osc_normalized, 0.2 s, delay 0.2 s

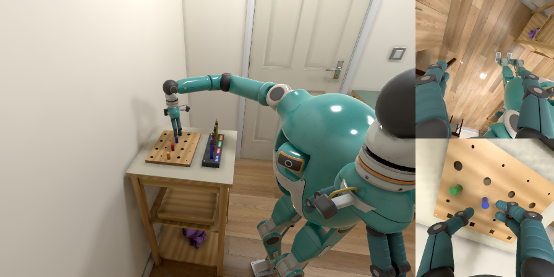R 481 -467 936, -1 2 -100, -10 100 2, 38, tips 0 -28 145, 12 27 147, -12 27 147. L 318 371 1203, 0 0 -100, 0 -100 0, 126, tips 0 75 145, 12 -74 147, -12 -74 147. Base. Camera 562 499 1525, -21 -81 -55, -97 26 -1

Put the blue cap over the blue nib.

[-0.001, 0.001, -0.003, -0.004, 0.001, -0.003, 0.41, 0.000, 0.000, 0.000, 0.000, 0.000, 0.000, 0.000, 0.000, 0.000, 0.000, 0.000, 0.000, 0.000, 0.000, 0.000, -1.00, 0.000, 0.000, 0.000, 0.000, 0.000, 0.000, 0.000, 0.000, 0.000, 0.000, 0.000, 0.000]
